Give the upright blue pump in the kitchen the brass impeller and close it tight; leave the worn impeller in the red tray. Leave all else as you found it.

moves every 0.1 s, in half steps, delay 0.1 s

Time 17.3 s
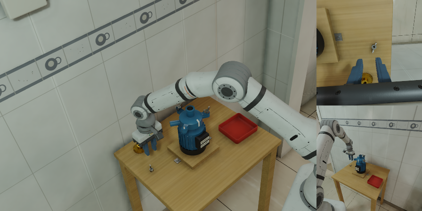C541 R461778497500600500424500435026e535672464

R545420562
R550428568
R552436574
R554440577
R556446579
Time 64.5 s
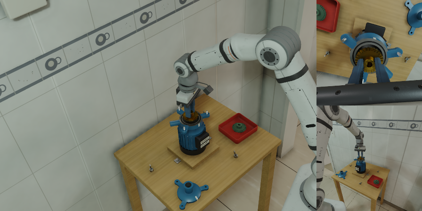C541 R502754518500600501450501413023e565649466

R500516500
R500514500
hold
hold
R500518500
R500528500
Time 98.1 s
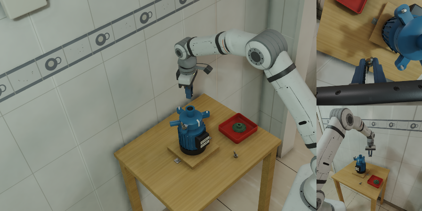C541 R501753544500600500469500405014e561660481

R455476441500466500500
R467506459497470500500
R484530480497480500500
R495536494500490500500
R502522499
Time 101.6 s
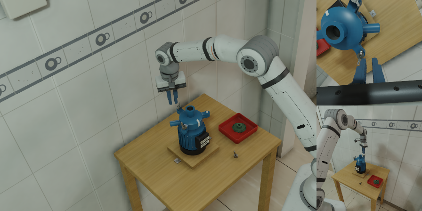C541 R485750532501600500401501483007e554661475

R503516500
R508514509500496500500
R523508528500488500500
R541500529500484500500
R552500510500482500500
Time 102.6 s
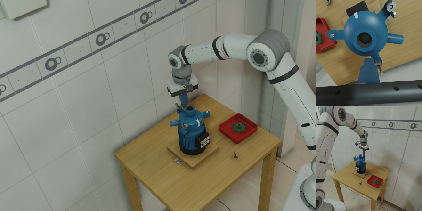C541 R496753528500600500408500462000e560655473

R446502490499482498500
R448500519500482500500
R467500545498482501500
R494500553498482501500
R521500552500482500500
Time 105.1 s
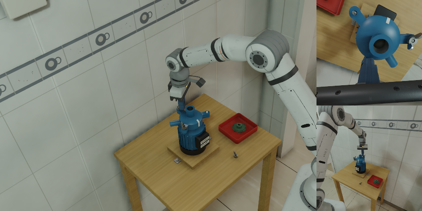C541 R493754526500600500465500406000e560655472

R457492517500486500500
R477478513500492503500
R506474511500498503524
R531484519
R532498521500500500500
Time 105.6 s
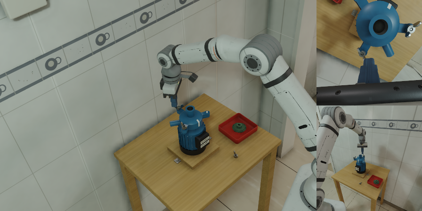C541 R488750528500600500473500404003e556658473

R517500512
R504498502
hold
hold
hold
hold
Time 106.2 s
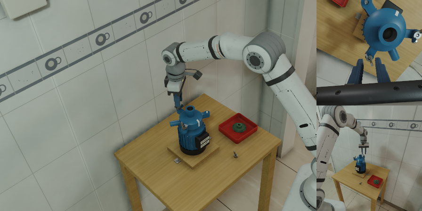C541 R491750531500600500474500404024e558657474

R500510500500490500500
R500520500500482500500
R500530500499486498500
R500532500
R500524500
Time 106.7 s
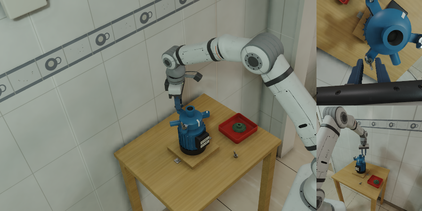C541 R491754531500600500482500402024e557659475

hold
hold
R500498500501500502476
hold
R500500500500500500500
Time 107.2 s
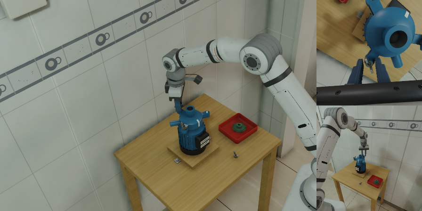C541 R491757531500600500482500402024e556659475

hold
R500500500
hold
R500500500500502500500
R500500500500516500500
R500500500500534500500
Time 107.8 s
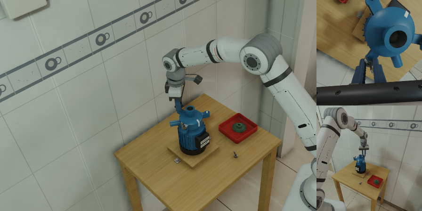C541 R491757531500600500480500402014e556659475

R500500500500566500500
R500500500500596500500
R500500500500610500500
R500500500500612500500
R500500500500612500500
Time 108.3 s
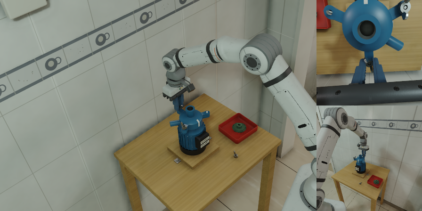C541 R491757531500600500420500441014e556659475

R500500500500606500500
R500500500500570500500
hold
hold
R500500500500506500500
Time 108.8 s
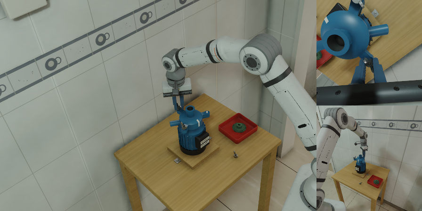C541 R491757531500600500400500495014e556660475

hold
hold
R500500500500504500510
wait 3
R502496499
R502476499
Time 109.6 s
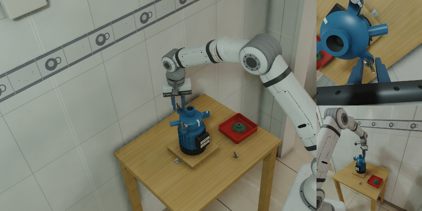C541 R491757531501600500400500497025e556660475

R503454497
R513448494501496502500
R530456486500490500500
R557470472500484500500
R581482458500482500508
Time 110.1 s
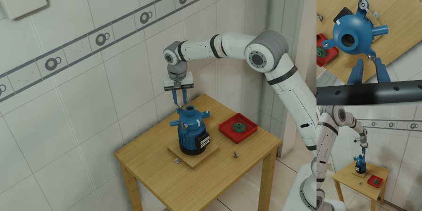C541 R494747529500600500400500494025e560655472

R599496448500480500500
R601504447500480500500
R601512450499482498500
R601516450499482498500
R598528449499480498500
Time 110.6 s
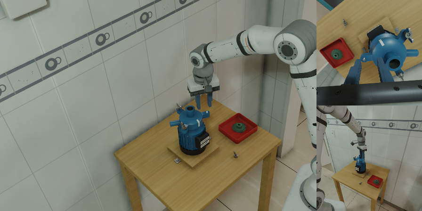C541 R519746517500600500403500477033e577642460

R592542452500480500500
R580562459500478500500
R566580467499476498500
R545596476499478498500
R530606486500480497500
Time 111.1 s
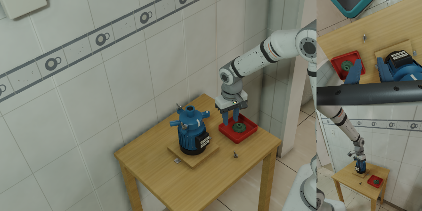C541 R541760506499600500409499458033e587638454

R515612493502480499500
R505610496500482500500
R502594499500484500500
R500572500500488500500
R500540500
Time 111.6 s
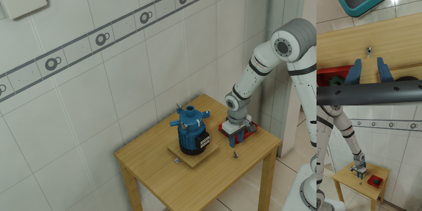C541 R546785503500600500417500444033e575646469

hold
hold
hold
R500524500500496500500
R500550500500492500500
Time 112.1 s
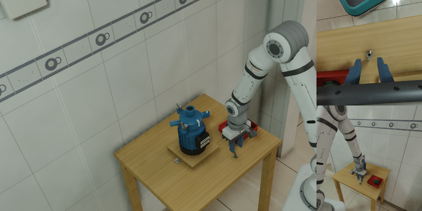C541 R546792503500600500419500441033e572649473

R500560500
R500550500
R500528500
R500510500
hold
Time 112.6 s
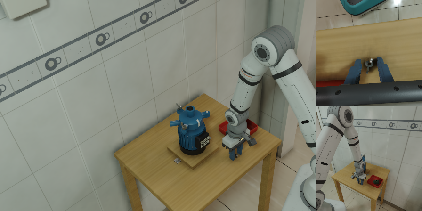C541 R546804503500600500421500438033e565657481

R500498500501500502468
hold
R500500500500500500500
hold
hold
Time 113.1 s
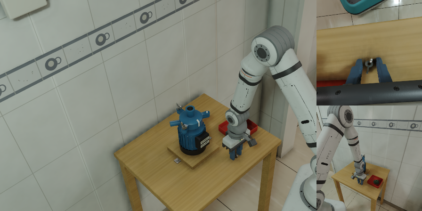C541 R546804503500600500421500438024e565657481

hold
hold
hold
R500466500500494500500
R500432500500488500500
R503404497500478500500
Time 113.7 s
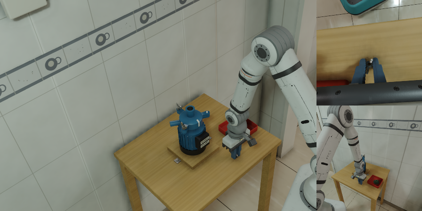C541 R545802504500600500422500437014e567655479

R502394499500472500500
R500386500500468500500
R500384500499466498500
R491388508499466498500
R475394517500464500500
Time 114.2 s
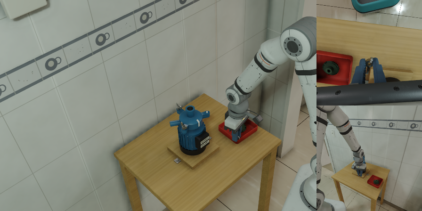C541 R546774503500600500441500419014e582641461

R452412533500464500500
R434430548500464500500
R420448560499466498500
R415458561500466500500
R425472553500470500500
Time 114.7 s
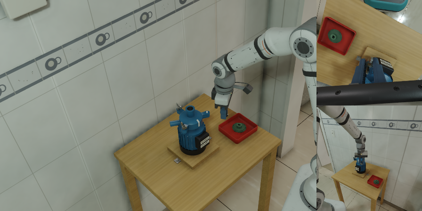C541 R532753513500600500470500405014e583639457

R440486543501474502500
R464508526501482502500
R485524510
R497520503500498500500
hold
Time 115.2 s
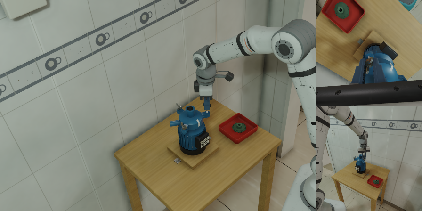C541 R519750522500600500489500401014e575644464

hold
hold
R502508499
R502516499
R500520500
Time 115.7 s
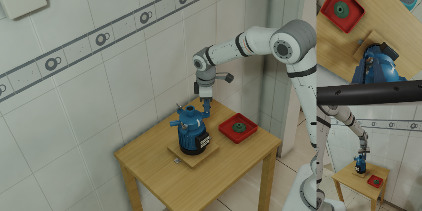C541 R519752522500600500489500401014e574645465

R500516500501502502500
R502512499500514500500
R500504500500534500500
R502504499500568500500
R502504499500596500500
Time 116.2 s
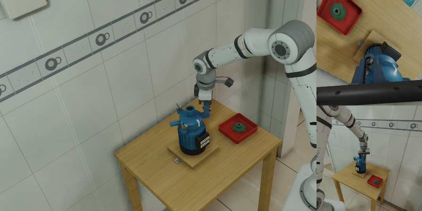C541 R519756522500600500478500402014e573646466

R502504499500612500500
R502504499500614500500
R502504499498614501500
R500504500498608501500
R500504500500570500500
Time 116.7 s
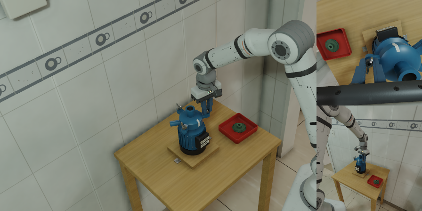C541 R519756522500600500408500461014e573646466

R502504499500528500500
hold
hold
R502504499500500500510
hold
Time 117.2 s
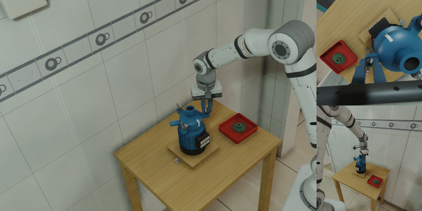C541 R519756522500600500400500491014e573646466

hold
hold
R500494500
R500470500
R503448497500500500476
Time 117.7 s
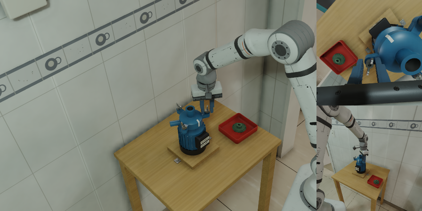C541 R519756522500600500400500491024e573646466

R522458492
R538486490
R532508492
R513514497
R500518500
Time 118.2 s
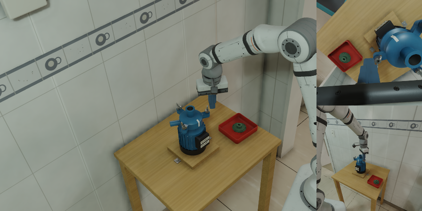C541 R525750520500600500400500491000e579642462

R496516498
R483510483500492500500
R466504471500486500500
R452500482500482500500
R448500509500482500500
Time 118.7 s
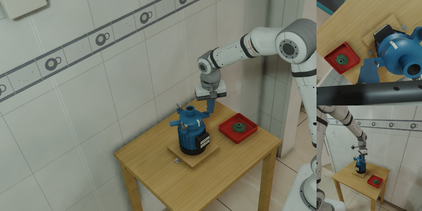C541 R521753517500600500401500486000e577643462

R459500535500482500500
R482500551500482500500
R511500552500482500500
R537500542500482500500
R552500517501482502500
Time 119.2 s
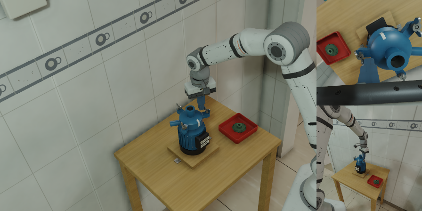C541 R514753525500600500405500470000e571647468

R557500490501482502500
R540500463500482500500
R517500448500482497500
R489500448500482497500
R462498459500484500500
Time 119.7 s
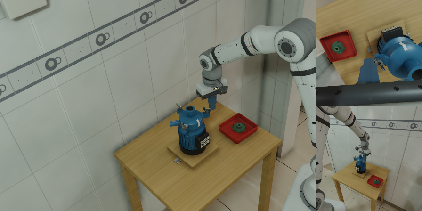C541 R524753522500600500411500455000e577643464

R447500486498484501500
R446500513500482500500
R462500539500482500500
R485500551500482500500
R516500551500482500500
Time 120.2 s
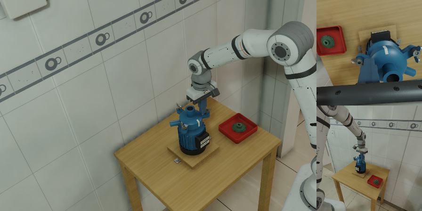C541 R514753520500600500419500441000e572646465

R541500539500482500500
R554500513501482502500
R553500486501482502500
R534500460500482500500
R513500446499482498500
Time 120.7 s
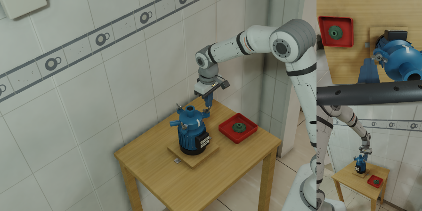C541 R521753527500600500429500430000e576645467

R483500450499482498500
R460500463500482500500
R447500489500482500500
R447500517500482500500
R465500543500482500500
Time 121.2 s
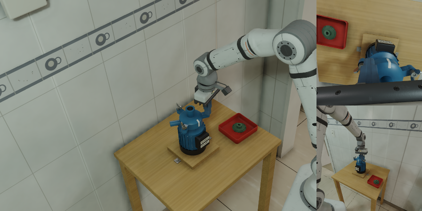C541 R519753516500600500441500419000e574644462

R490500554500482500500
R522500549500482500500
R542500536501484502500
R552500507501484502500
R550496483500484500500
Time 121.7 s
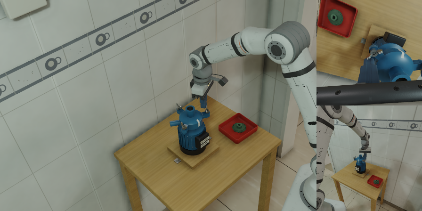C541 R517754528500600500456500410000e572647469

R532484479500488500500
R508474488500496500524
R480480488
R465492482
R472500484
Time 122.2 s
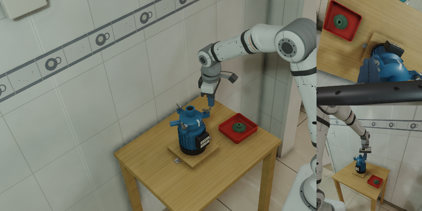C541 R522750524500600500463500407004e577644464

R488500494
hold
hold
hold
hold
R500510500500488500500
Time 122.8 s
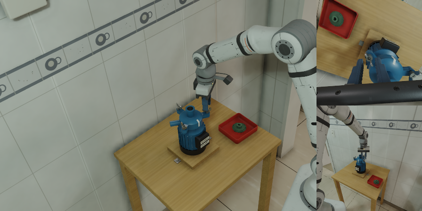C541 R519750522500600500463500407024e575644464

R500520500500480500500
R500530500500484500500
R500532500
R500522500
hold
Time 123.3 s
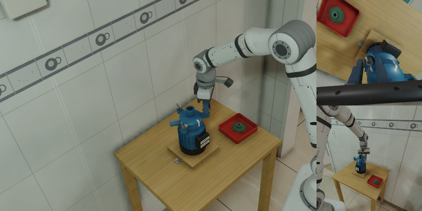C541 R519755522500600500473500404024e574646466

hold
R502500499500500500476
hold
hold
hold
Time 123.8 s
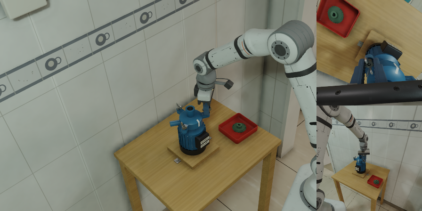C541 R519757522500600500473500404015e573646466

hold
hold
R500498500500504500500
R500500500500516500500
R500500500500534500500
R500500500500566500500
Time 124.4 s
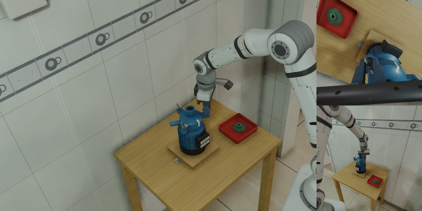C541 R519757522500600500466500406014e573646466

R500500500500596500500
R500500500500610500500
R500500500500612500500
R500500500500614500500
R500500500500608500500
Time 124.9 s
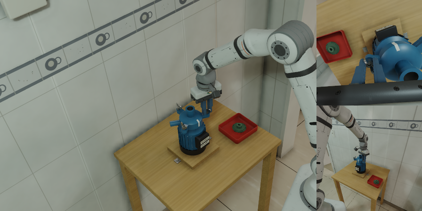C541 R519757522500600500406500467014e573646466

R500500500500570500500
hold
hold
R500500500500506500500
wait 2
R500500500500504500510
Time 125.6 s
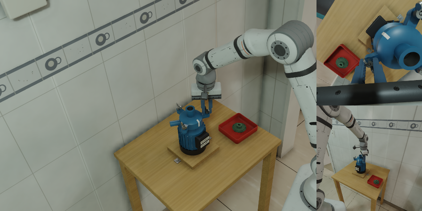C541 R519757522500600500400500506015e573646466

hold
hold
hold
R500494500
R500472500
R502444499
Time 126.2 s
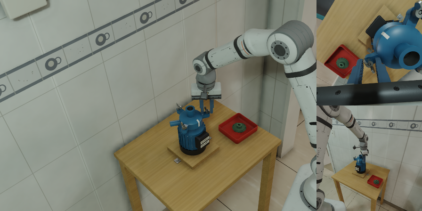C541 R519756522500600500400500507025e573646466

R502416499
R503402497500500500540
R509400492500500500540
R520406484500500500540
R539422469500500500540
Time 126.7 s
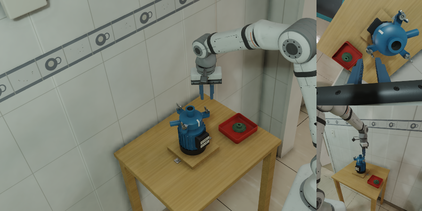C541 R519736522500600500400500507025e580641459

R555442453500500500540
R556462452500500500540
R544476462499500498540
R523490481499500498540
R508498494500500500540
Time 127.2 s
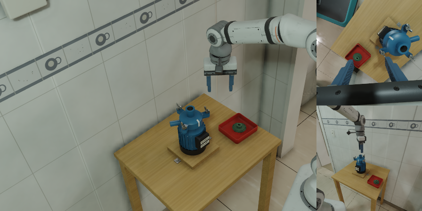C541 R530722512499600500400499507065e592635446

R502500499500500500532
hold
hold
hold
hold
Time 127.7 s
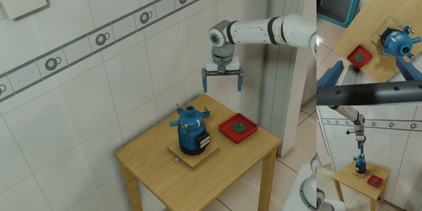C541 R532721511500600500400500507110e594635445

hold
hold
hold
hold
hold
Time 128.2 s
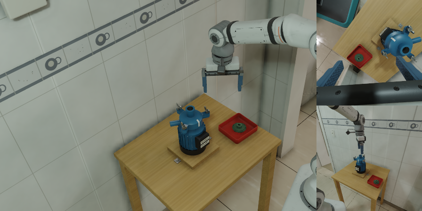C541 R532721511500600500400500507110e593635445

hold
hold
hold
hold
hold
